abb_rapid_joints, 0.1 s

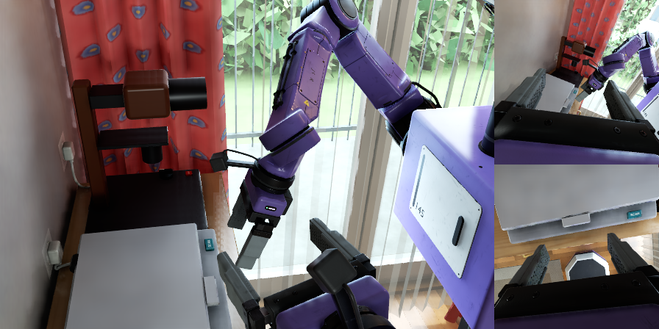R joints 142 18 58 108 93 74 56, 475 -20 200, 36 0 -93, 0 -100 0, 94. L joints 154 81 47 100 16 -71 138, 483 262 425, 27 -96 -7, -96 -27 9, 94. Torso joints 779. Camera 573 640 770, -14 -84 -53, -99 16 1
T_ROB_R: MoveAbsJ [141.5,17.5,58.5,108.1,93.1,74.0,56.0], vmax, fine, tool0;
T_ROB_R: g_MoveTo 93.8;
T_ROB_L: MoveAbsJ [153.6,81.3,46.9,100.3,15.6,-70.9,138.2], vmax, fine, tool0;
T_ROB_L: g_MoveTo 94.0;
Set_torso [779.1];

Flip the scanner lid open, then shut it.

Stop;
